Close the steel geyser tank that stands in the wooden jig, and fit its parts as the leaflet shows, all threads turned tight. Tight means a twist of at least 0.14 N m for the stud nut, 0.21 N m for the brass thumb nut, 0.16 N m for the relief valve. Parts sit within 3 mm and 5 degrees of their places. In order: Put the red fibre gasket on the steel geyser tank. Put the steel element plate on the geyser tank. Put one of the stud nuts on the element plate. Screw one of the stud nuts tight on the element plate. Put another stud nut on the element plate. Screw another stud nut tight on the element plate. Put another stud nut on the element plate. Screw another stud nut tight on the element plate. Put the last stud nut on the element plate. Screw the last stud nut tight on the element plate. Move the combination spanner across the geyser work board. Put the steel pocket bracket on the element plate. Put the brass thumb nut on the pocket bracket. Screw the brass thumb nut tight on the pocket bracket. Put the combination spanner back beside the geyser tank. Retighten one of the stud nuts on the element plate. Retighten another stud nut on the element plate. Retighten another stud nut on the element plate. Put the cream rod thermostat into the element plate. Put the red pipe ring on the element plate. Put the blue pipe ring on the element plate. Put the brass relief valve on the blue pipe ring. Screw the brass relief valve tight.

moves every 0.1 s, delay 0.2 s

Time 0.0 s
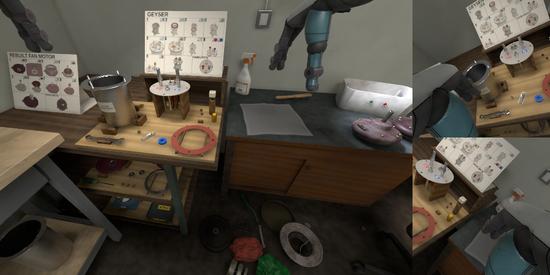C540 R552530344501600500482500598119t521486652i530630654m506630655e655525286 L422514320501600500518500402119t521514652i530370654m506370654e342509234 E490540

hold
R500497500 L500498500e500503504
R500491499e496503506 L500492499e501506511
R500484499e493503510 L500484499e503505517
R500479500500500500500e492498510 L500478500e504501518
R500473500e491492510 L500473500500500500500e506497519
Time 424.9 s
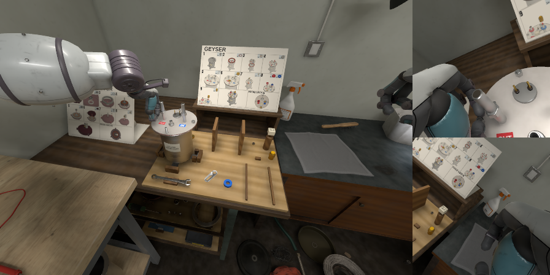C540 R619554331500600500498500600011t524536633i526580636m509554593e670529206 L447590388501600500517500401000t520456633i532430636m509445588e356518297 E511540

Lt497496500i503502500
Lt497499500i504500500
Lt496501499i504497500
Lt498502499i503496500
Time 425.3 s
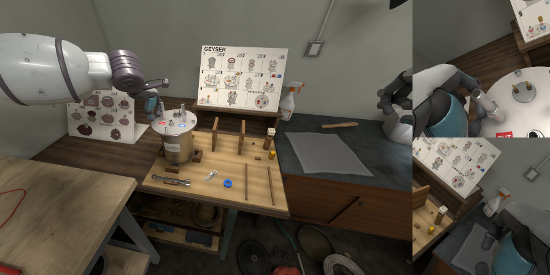C540 R619554331500600500498500600011t524536633i526580636m509554593e670529207 L447590388501600500517500401000t514453634i536434635m509445588e356518297 E511540

Lt503505500i498494500
Lt509507500i492494500
Lt512506500i489495500
Lt509502500i491498500
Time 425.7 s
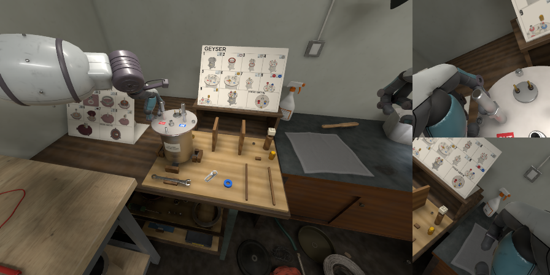C540 R619554331500600500498500600011t524536633i526580636m509554593e670529206 L447590388501600500517500401000t514457633i537428635m509445588e356518297 E511540

Lt505497499i496503499
Lt502493499i499507499
Lt501492498i501508498
Lt500494499
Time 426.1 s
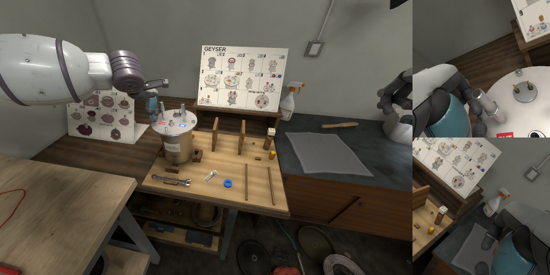C540 R619554331500600500498500600011t524536633i526580636m509554593e670529206 L447590388501600500517500401005t525460633i527426635m509445588e356518297 E511540

Lt499494498i501505498
Lt498494498i502506498
Lt497494498i503506498
Lt496493498i504507498
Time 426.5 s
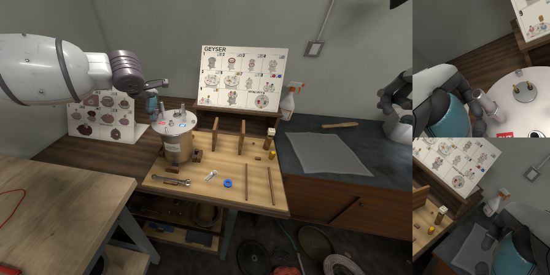C540 R619554331500600500498500600011t524536633i526580636m509554593e670529206 L447590388501600500517500401000t524457633i527429636m509445588e356518297 E511540

Lt496492498i504507497
Lt496491498i502507497
Li501507497
Lt499491498i500507497
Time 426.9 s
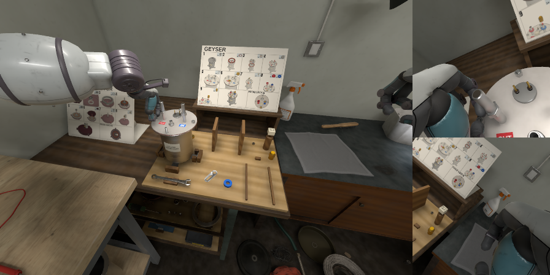C540 R619554331500600500498500600011t524536633i526580636m509554593e670529206 L447590388501600500517500401000t518455633i534431636m509445588e356518297 E511540

Lt497498500i503501500
Lt495500500i504497500
Lt496502499
Lt500504500i500495500
